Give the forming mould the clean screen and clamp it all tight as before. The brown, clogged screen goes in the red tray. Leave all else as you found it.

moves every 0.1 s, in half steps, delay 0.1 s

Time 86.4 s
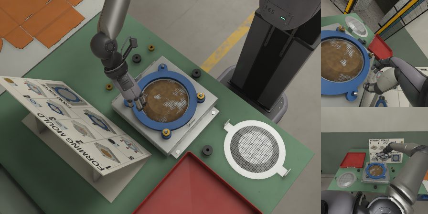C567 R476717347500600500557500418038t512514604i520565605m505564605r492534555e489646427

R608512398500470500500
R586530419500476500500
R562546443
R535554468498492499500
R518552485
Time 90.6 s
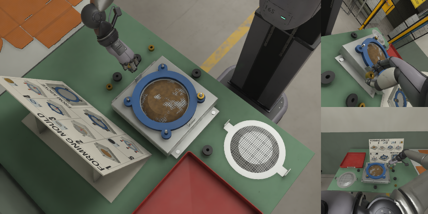C567 R466726385500600500574500432015t513526604i520554605m505551604r492536547e489652451

R479606544500502500500
R488594528m500498499
R494570515m500497498
R498548506
R502526501
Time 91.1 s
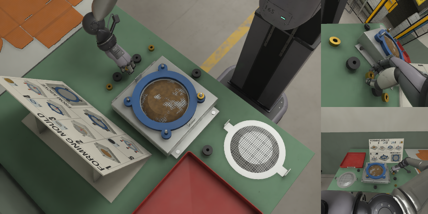C567 R462745393500600500573500432015t513526604i520554605m505552605r492536547e488660449

hold
hold
hold
hold
Rt501504499i499497499m500499500
R503498500500498500500t500501500i500501500m500500501
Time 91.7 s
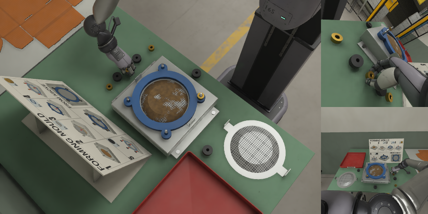C567 R462747393500600500573500432015t513525604i520554605m505552604r492536547e488662448

R503498500500496500500t500499500i500502500m500502500
R503496500502494501500t500497500i500503500m500503500
R501488498t500496500i500504500m500504499
R503472500t500492500i500507500m500508500r500499502
R504450498t500492500i500507500m500509500r500499504
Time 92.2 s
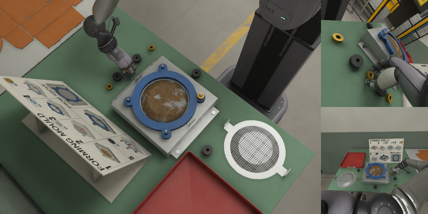C567 R462747393500600500575500433022t513522604i520557605m505555605r492536547e488662447

R510426497500500500500r500499504
R520402489r500499505
R534386482r500499504
R556382469500502500500t500499500r500499504
R576390458
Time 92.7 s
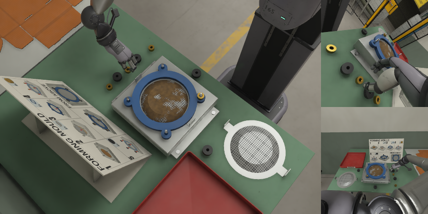C567 R464733391500600500575500433037t513515604i520564605m505564605r492534553e489655453

R598416447e514474532
R612444437e509484519
R624470431e501488498
R629486427498502499500e497482481
R632494426e494476467
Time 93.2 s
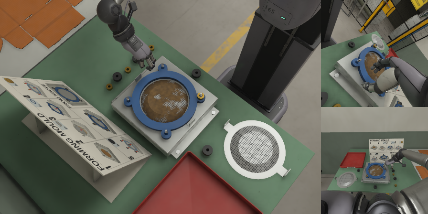C567 R482718382499600500574501433038t513514604i520564605m505564605r492534555e492650458

R632496426498502499500e493470451
R634498428e492466438
R632500426e492464424
R628506429
R619516434498502499500
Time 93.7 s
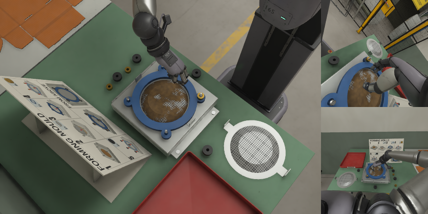C567 R507717367499600500573501432038t513514604i520564605m505564605r492534555e490644448

R594532449
R566548465
R538554480
R519554491
R508546496500500500500
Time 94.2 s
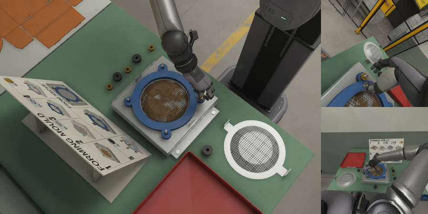C567 R523723358500600500573500431038t513514604i520564605m505564605r492534555e490640433

R504536498
R503524500
hold
hold
hold
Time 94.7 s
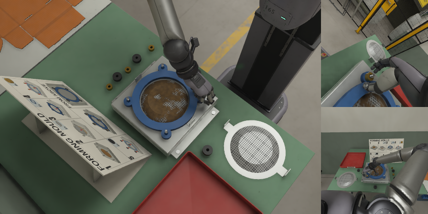C567 R524730357500600500573500432038t513514604i520564605m505564605r492534555e489643429

hold
R501500498t500504500i500496500m500497500
R501502498t500512500i500488500m500489500
Rt500512500i500488500
R501502498500498500500t500508500i500494500
R503500500500496500500t500504499i499498499m500499499
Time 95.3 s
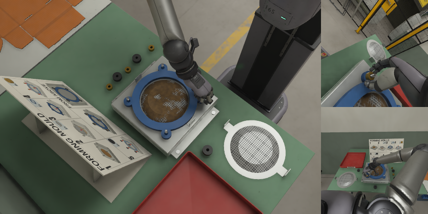C567 R524731357500600500573500432021t513523605i520555605m505556605r492534555e489644429

R503500500500494500500t501508498i499496499m500498499r500500498
R503500500500494500500t501513496i499493498m500496498
R503498500500494500500m500495498r500500497
R503488500t501513496i499492498m500494498
R504474498r500500498
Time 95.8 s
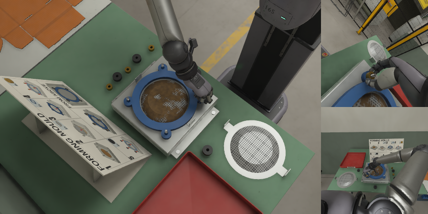C567 R524731357500600500575500434016t513526604i520554605m505554604r492534553e489645429

R504460498r500500498
R502448501r500500498
R497440515
R490438535r500500498
R480450571500502500500
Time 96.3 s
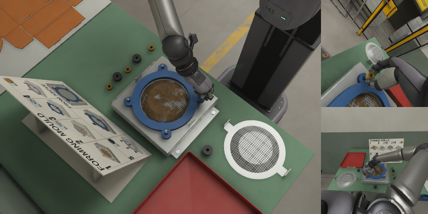C567 R524724358500600500576500435015t513526604i520553605m506553604r492534550e490641432

R469470603e512516636
R463500626500504500500r500501498e520542653
R463528633e529570662
R466558625e536588645
R471582614503502500500
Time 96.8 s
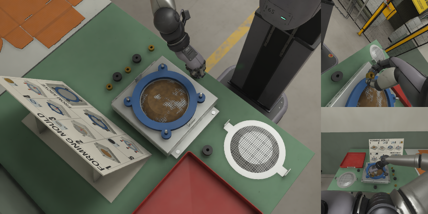C567 R518719376500600499574500433015t513526604i520553605m506553604r492534548e492644456

R474600599503502500500m499495499r500501500
R479610586503504500500
R485606563
R491594540502502501500
R495572521
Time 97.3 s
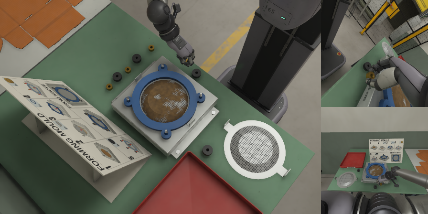C567 R512737395501600499573499432015t513526604i520553605m505553605r492535547e499660474

R499550509
R500528503
hold
hold
R501500498
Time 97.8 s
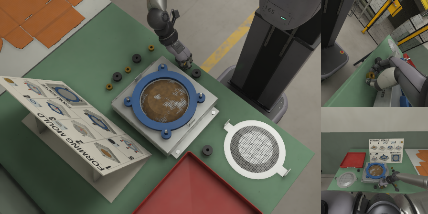C567 R512747398500600500573500432015t513526604i520553605m505553605r492535547e497659470

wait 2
Rt500509497i499494498m500496498
R501500498500498500500t500503499i500498499m500499499
R501500498500496500500t500499500i500501500m500501500
R501496498500494500500t500498500i500503500m500502500
R501484498t500497500i500504500m500503500
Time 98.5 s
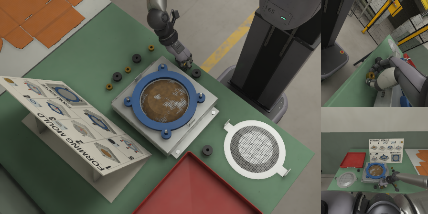C567 R512747398500600500573500432017t513525604i521554605m505554605r492535547e496659470

R501468498500496500500t500496500i500504500m500505500
R503446495500492500500t500488500i500512500m500512500r500499503
R505428486500484500500t500483500i499517500m500516500r500498505
R509414470500472500500i499514500r500498505
R512406452502462501500m501508500r500499505
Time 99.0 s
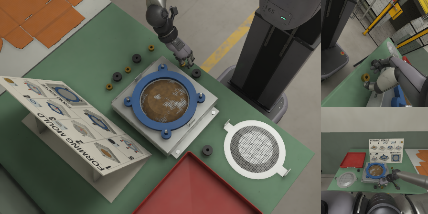C567 R512741397500600500577500436040t513514604i521566606m505566605r492534550e498659473

R517404434502454501500
R521408422500452500500
R525420408500452500500
R529436399501452498500
R532454388501452498500
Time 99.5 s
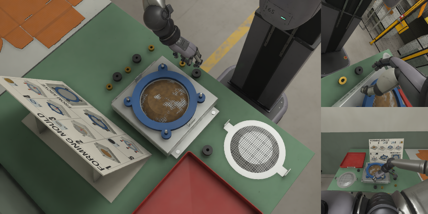C567 R514723386499600500591501459056t513505604i520574605m506574605r492533555e492646458

R534474382500450497500
R534498382498452499500r500500501
R532522391498454499500
R527544419498462499500
R519558448498472499500
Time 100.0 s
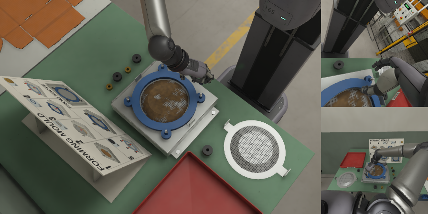C567 R519719364500600501600500490056t513505604i520574605m506574605r492533555e490641428

R511560474
R505558489
R502548497
R503540500
hold
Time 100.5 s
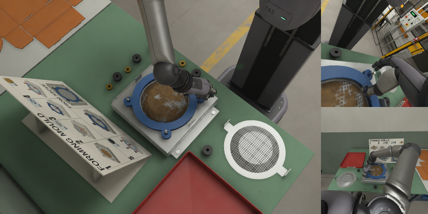C567 R522730357500600500600500503056t513505604i520574605m506574605r492533556e491647416

R503514500
hold
hold
hold
hold
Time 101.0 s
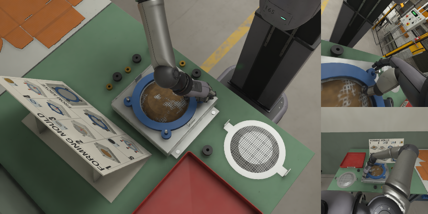C567 R522733357500600500600500503056t513505604i520574605m506574605r492533556e491649415

R503502500t500507500i500495500m500495500
R501506498
Rm500495500
Rt500500501i500495500m500495500
Rt500499500i500495500m500495500
Ri501500500m499500500
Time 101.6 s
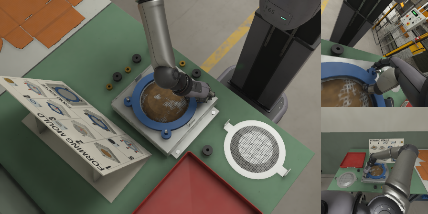C567 R522734357500600500600500503046t513510604i520568605m506568605r492533556e491650414

Rt501517498i500494499m500494499r500501499
R500502500t502533492i499487497m500487496r500500497
Rt504542485i498480496m500480494
Ri498480496r500500498
R506494502500500507500t504541484i497477495m499478493r500500498e499496504
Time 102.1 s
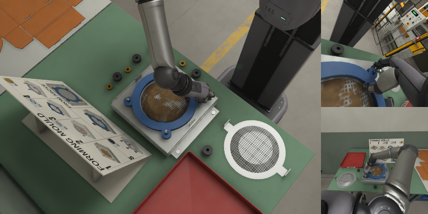C567 R521734357500600500600500503041t513513604i521567605m505567605r492533553e491650414

R506488502500500510500r500500498e502488501
R506484502499500512500r500500498
R503480500
R501478498499500504500i498478495r500500498
R498476499
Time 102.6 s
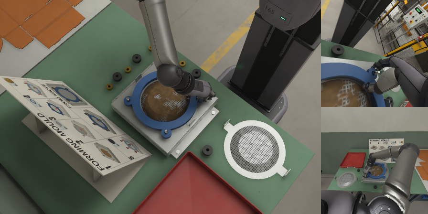C567 R522732358496600500600504503041t512513605i520566605m504566605r492534551e491648415

R501476498
R503476500r500501498
R506476499
R507476500
R504478501
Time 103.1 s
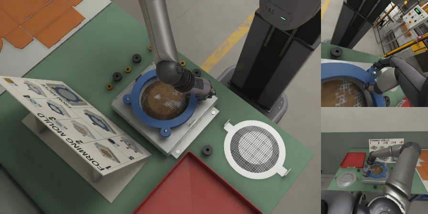C567 R522728357496600500600504503041t513513605i521566605m504566605r492535548e491646416

R503478500r500501499
R500478500499500504500
R500478500
R500478500
R503478500
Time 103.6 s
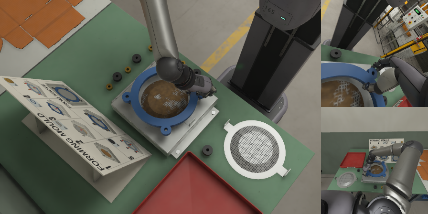C567 R521725357495600500600505503041t513513605i521566605m504566605r492536547e491644417

R503476500
R504474501
hold
hold
R503492500
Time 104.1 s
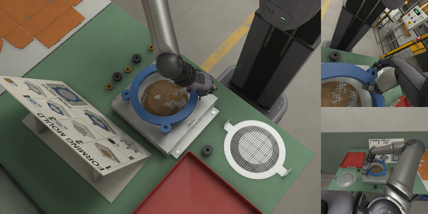C567 R521721358495600500600505503041t513513605i521566605m504566605r492536547e492641418

hold
hold
hold
R486490517500500503500
R466484538
R444480563
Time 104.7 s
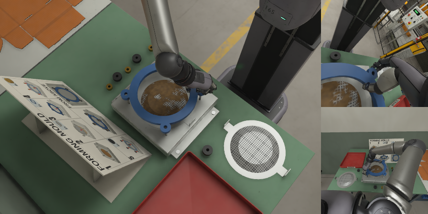C567 R520720358495600500600505503041t512512605i521566605m504566605r492536547e492641419

R428478582
R416482595502500504500
R410488601
R408492604e498520604
R404496606e502526599
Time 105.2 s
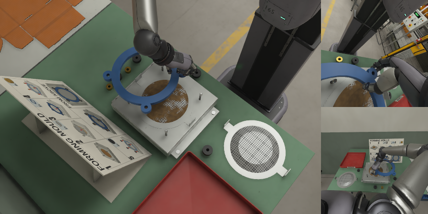C567 R505717375495600500600505503041t513512605i521566605m504566605r492536547e490641435

R403496608503500502500
R403496608t505542483i497478495m501480494r500501500
R404498609
R405500607
R405512604
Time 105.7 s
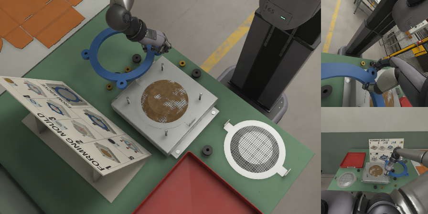C567 R487717395495600501600505503041t513512605i521566605m505566605r492536547e491645453

R407528601
R418556589
R431582574
R448602557
R461608541
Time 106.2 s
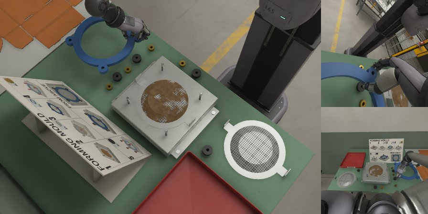C567 R470727413495600501600505502041t513512605i521566605m506566605r492536547e492650460

R473598528
R482582519
R490562510
R497544505
R499524502
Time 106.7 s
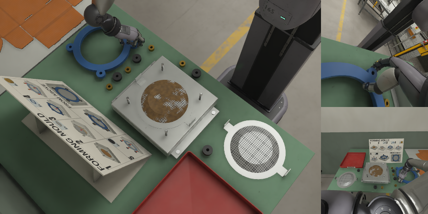C567 R466744418495600502600505503041t513512605i521566605m506566605r492536547e489656453

hold
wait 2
R503498500
hold
R503498500502498501500t502534489i497483496m500485496
Rt500512498i499494499m500495499
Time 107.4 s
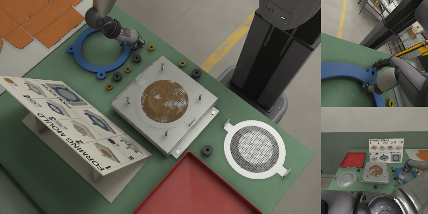C567 R465747418495600502600505503041t513512605i521566605m506566605r492536547e489657451

R501498498500496500500t500499500i500501500m500501500
R501498498499496502500t500498500i500502500m500502500
R501496498499494502500t500497500i500503500m500503500
R500490500t500497499i500504500m500504500
R502482501t500492499i500509500m500509500r500499504
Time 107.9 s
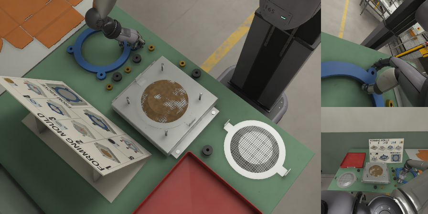C567 R465747418495600501600505505048t513509605i521569605m505569605r492536547e489657450

R502472501t500495500i500506500m500506500r500497505e505494518
R504464498502502501500t499498500i499501500m500501500r500498506
R504448491500510500500t499502500i499497500r500499504
R506434477500520500500m500497500r500500503
R511430456500532497500r500500502
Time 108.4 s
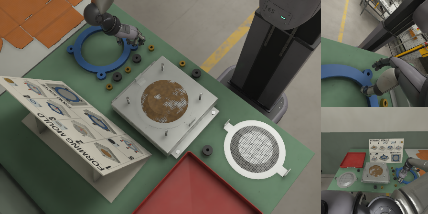C567 R465740417494600502600506504057t513505604i520573605m505574605r492534553e490656453

R517432434500542497500
R520440416498546496500r500500501
R522448406498548496500
R523452401497550498500
R524454400497550498500
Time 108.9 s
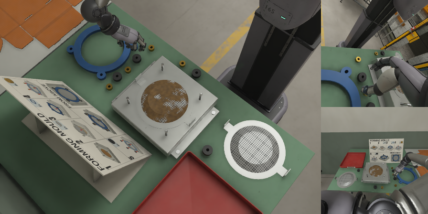C567 R468729404497600502597504477055t512506604i520573605m505573605r492534555e490652454

R524456400497552498500
R524460400498550496500
R521472400497550498500
R522490406497548498500
R517520427497542498500
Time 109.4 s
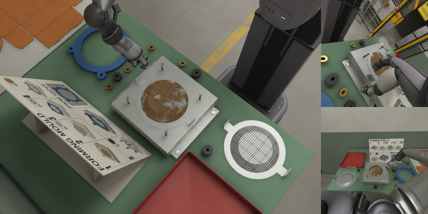C567 R472722384499600502584502446055t512506604i520573605m505573605r492534555e490648450

R512546455497534498500
R506552477
R503546492
R502528497
hold
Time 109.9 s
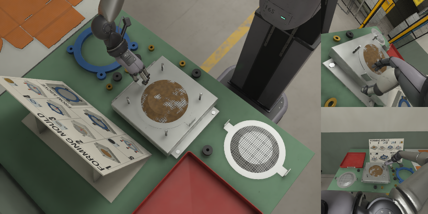C567 R474729377500600500573500432055t512506604i520573605m505573605r492534555e489649446

hold
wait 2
R503502500t500506500i500495500m500495500
R503504500500498500500
R501506498t500506500i500495500m500495500
R501506498t500505500i500495500m500495500
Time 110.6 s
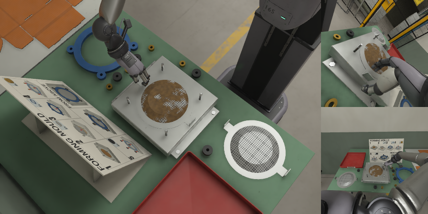C567 R474731377500600500573500432047t512509604i520569605m505569605r492534555e488650445

R501506498t500504500i500495500m500495500
R503506500t500504500i500495500m500495500
R503506500t500504500i500495500m500495500
R503506500t500504500i500495500m500495500
R503506500i500495500m500495500
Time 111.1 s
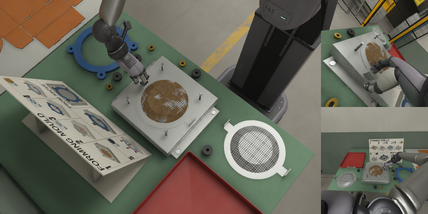C567 R474732377500600500573500432034t513515604i520562605m505562605r492534555e488651444

R503506500t500503500i500495500m500495500
R502506501t500504500i500495500m500495500
R502506501i500495500m500495500
Rt500504500i500495500m500495500
Rt500504500i500495500m500495500
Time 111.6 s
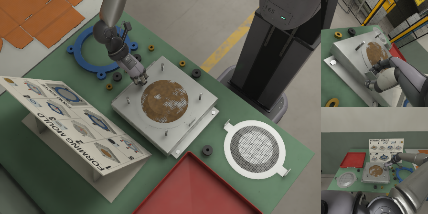C567 R474734377500600500573500432022t513520604i520554605m505554605r492534555e488652444

Rt500504500i500495500m500495500
Rt500504500i500494500m500495500
Rt500504500i500494500m500495500
Rt500504500i500494500m500495500
Rt500504500i500495499m500495500
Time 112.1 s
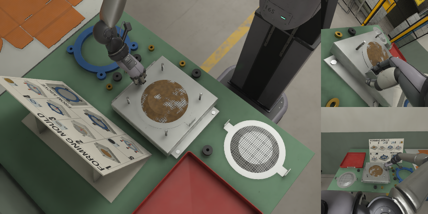C567 R474734377500600500573500432009t513526604i520547606m505547605r492534555e488652444

Rt500504500i500496499
Rt500505500
R501496498498500499500t500505500i500499500
R500486500491500489500t500503499i499498499m500498499
R499474502481500479500t501507497i498495498m499495497r500500498
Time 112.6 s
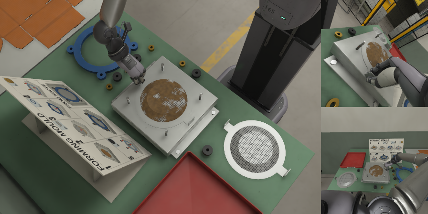C567 R474734377500600500573500432000t513530605i520543606m505543606r492534555e488652444

R498460503470500469500t501512495i498493497m499493496
R497446505466500464500t501513495m499493496r500500497
R497436505465500463500i498493497
R497428505466500464500r500500498
R498428503472500471500r500500498
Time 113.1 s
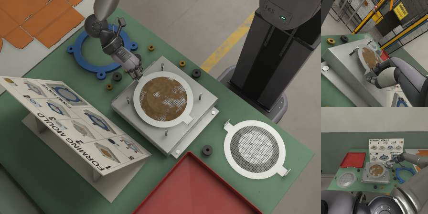C567 R474727377518597483571475434000t513532604i520542605m505542605r492534552e488656448

R500432503479500478500r500500498
R502450501
Rr500500498
hold
hold
